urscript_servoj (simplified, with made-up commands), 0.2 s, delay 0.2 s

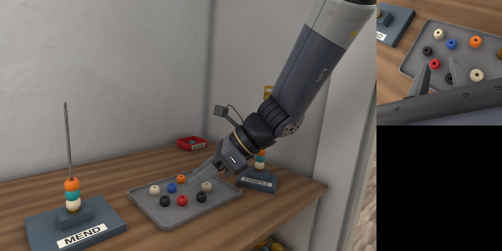R joints 24 37 109 76 43 48, 501 -35 69, 51 50 -70, 70 -71 0, 35. Torso joints 441. Base. Camera 104 268 314, 80 -55 -24, -56 -83 4
servoj([0.4203, 0.6520, 1.9065, 1.3277, 0.7519, 0.8387])
rq_move(174)
set_torso([0.441])
set_base([0.000, 0.000, 0.0000])

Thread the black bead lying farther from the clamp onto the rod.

servoj([0.4624, 0.7170, 1.8922, 1.3524, 0.7474, 0.7669])
set_base([0.000, 0.000, 0.0001])
